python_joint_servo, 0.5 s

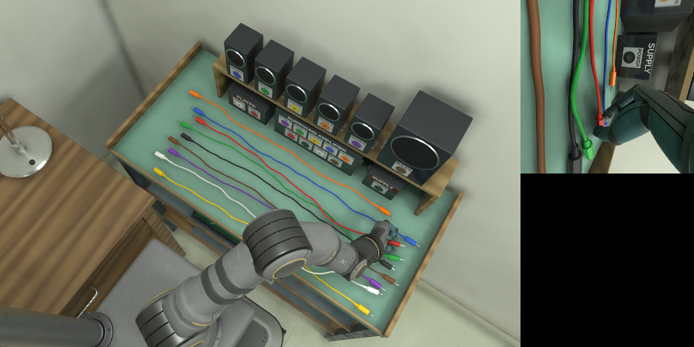R joints 23 46 -13 111 -22 -36 -35, 506 -289 13, 25 -65 -71, 95 32 5, 4, tips 12 26 104, 14 47 105, 5 37 55. Torso joints 588. Base. Camera 111 -148 1062, 32 21 -92, 56 -83 0
arm.servo_j([0.397, 0.801, -0.231, 1.936, -0.377, -0.634, -0.615])
arm.gripper.move(0.004)
arm.move_thumb(0.012, 0.026, 0.104)
arm.move_index(0.014, 0.047, 0.105)
arm.move_middle(0.005, 0.037, 0.055)
torso.move(0.588)
base.move(0.000, 0.000, 0.000)

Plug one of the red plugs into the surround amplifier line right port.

arm.servo_j([0.447, 0.523, -0.184, 2.216, -0.740, -0.703, -0.565])
arm.gripper.move(0.000)
arm.move_thumb(0.013, 0.034, 0.102)
arm.move_index(0.015, 0.041, 0.103)
